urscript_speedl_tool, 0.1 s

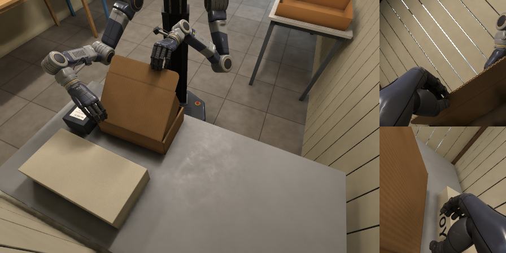R -354 688 556, 15 98 -12, 75 -19 -63, 60, tips 15 9 124, 21 85 125, 4 85 125, -12 84 121, -27 87 110. L -122 561 705, -29 64 -71, 25 77 59, 0, tips 15 -40 125, 21 -53 125, 3 -53 125, -12 -53 122, -28 -50 109. Base. Camera 1642, 3 81 59, 100 -4 0

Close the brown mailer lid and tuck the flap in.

speedl(in_tool([0.013, 0.144, 0.097, -0.15, 0.10, -0.56]), a=5) # right
rq_move(94) # right
set_thumb([0.000, 0.000, 0.000]) # right
set_index([0.000, 0.000, 0.000]) # right
set_middle([0.000, 0.000, 0.000]) # right
set_ring([0.000, 0.000, 0.000]) # right
set_little([0.000, 0.000, 0.000]) # right
speedl(in_tool([0.000, 0.000, 0.000, 0.00, 0.00, 0.00]), a=5) # left
rq_move(255) # left
set_thumb([0.000, 0.000, 0.000]) # left
set_index([0.000, 0.000, 0.000]) # left
set_middle([0.000, 0.000, 0.000]) # left
set_ring([0.000, 0.000, 0.000]) # left
set_little([0.000, 0.000, 0.000]) # left
set_base([0.000, 0.000, 0.00])
